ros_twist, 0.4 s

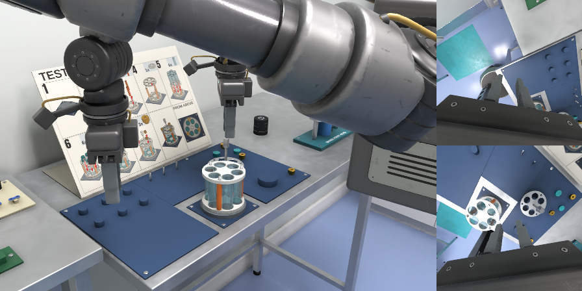R 450 -8 136, 0 0 -100, 62 -79 1, 28. L 451 331 145, 0 0 -100, 67 -74 0, 29. Base. Camera -13 726 492, 51 -76 -42, -83 -56 1

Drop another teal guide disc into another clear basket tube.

right_twist: {linear: {x: 0.152, y: -0.166, z: -0.034}, angular: {x: 0.01, y: 0.00, z: 0.07}}
right_gripper: {position: 0.031}
left_twist: {linear: {x: 0.000, y: 0.000, z: 0.000}, angular: {x: 0.00, y: 0.00, z: 0.00}}
left_gripper: {position: 0.029}
cmd_vel: {linear: {x: 0.000, y: 0.000}, angular: {z: 0.000}}
